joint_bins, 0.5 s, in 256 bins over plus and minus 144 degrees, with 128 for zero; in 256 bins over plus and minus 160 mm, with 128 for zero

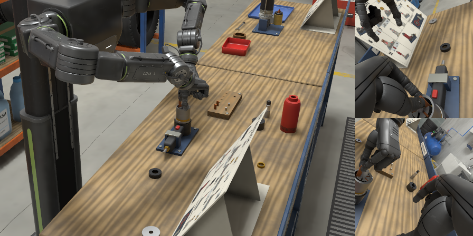R joints 100 35 -110 106 110 -29 -17, 469 18 208, -2 17 -99, 22 96 16, 38, tips 12 4 105, 12 73 105, 5 37 62, -8 34 55, -18 33 50. L joints 89 69 -111 137 63 -37 38, 370 126 149, -14 -18 -97, -73 69 -2, 0, tips 13 -32 105, 14 -43 105, 6 -37 56, -9 -35 50, -18 -34 45. Torso joints 789. Base. Camera 1070 -1224 920, -41 77 -49, 87 48 4

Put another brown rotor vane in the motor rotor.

128 128 128 128 128 128 128 120 128 128 128 128 128 128 128 128 128 128 128 128 128 128 128 126 127 128 128 122 127 131 0 128 128 128 128 128 128 128 128 128 128 128 128 128 128 128 128 128 128 128
